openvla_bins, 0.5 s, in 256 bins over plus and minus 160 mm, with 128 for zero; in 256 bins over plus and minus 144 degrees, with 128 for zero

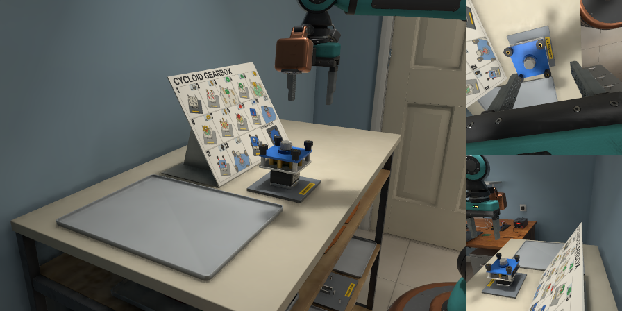R 177 -134 925, 0 95 32, 86 16 -48, 80. Base. Camera 399, 0 -95 -32

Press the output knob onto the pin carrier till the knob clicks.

done
